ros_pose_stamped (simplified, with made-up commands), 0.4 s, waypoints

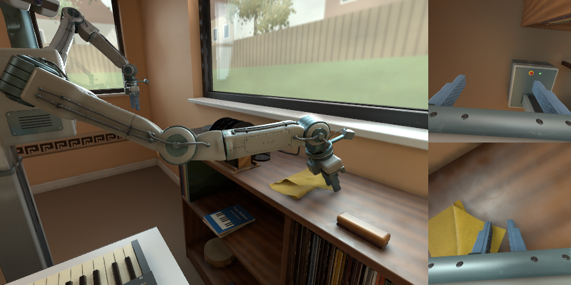R 788 -650 17, 46 -12 -88, -39 -92 -8, 24. L 449 379 181, 0 0 -100, 0 -100 0, 110. Camera 165 -982 355, 49 82 -30, 85 -53 -3
right_pose: {position: {x: 0.7879, y: -0.6502, z: 0.0166}, orientation: {x: 0.948, y: -0.202, z: 0.247, w: 0.009}}
right_gripper: {position: 0.0240}
left_pose: {position: {x: 0.4495, y: 0.3787, z: 0.1815}, orientation: {x: -1.000, y: 0.000, z: 0.000, w: 0.000}}
left_gripper: {position: 0.1100}

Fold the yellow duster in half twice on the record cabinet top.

right_pose: {position: {x: 0.7879, y: -0.6507, z: 0.0125}, orientation: {x: 0.949, y: -0.202, z: 0.244, w: 0.007}}
right_gripper: {position: 0.0101}
left_pose: {position: {x: 0.4507, y: 0.3773, z: 0.1815}, orientation: {x: -1.000, y: 0.000, z: 0.000, w: 0.000}}
